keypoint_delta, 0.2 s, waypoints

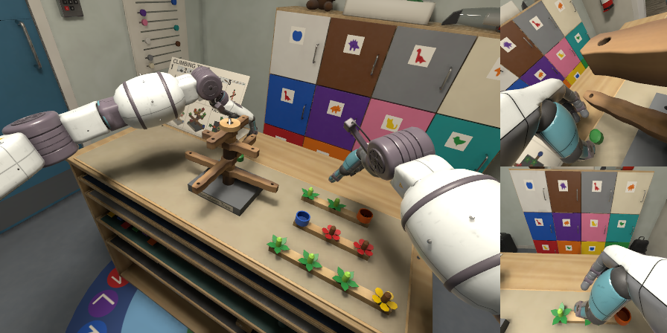R 279 420 556, -36 87 34, 71 1 71, 13, tips 21 35 153, 23 81 155, 9 55 93. L -6 482 802, 0 100 -1, -87 0 -50, 49, tips 21 -23 153, 34 -92 155, 9 -92 154. Base. Camera 572, 4 59 80, 100 -7 0

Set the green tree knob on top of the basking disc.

R500500500503500503496499496t500500500i500500500m500500500 L501508499503500504495500499t500496500i500502500m500502500 B500500500
